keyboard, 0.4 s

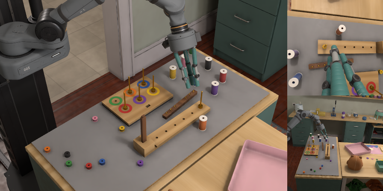R 163 992 1161, 23 87 -43, -8 -43 -90, 24. Camera 1136, -1 67 74, 100 2 0

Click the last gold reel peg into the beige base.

> d40 f1 s13 q3
